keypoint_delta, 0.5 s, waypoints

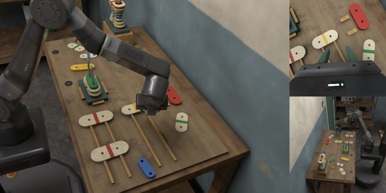R 49 747 764, -1 86 51, 100 0 1, 53. Camera 823, 3 67 74, 100 -4 0

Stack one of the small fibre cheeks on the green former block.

R616517472528501510517500485
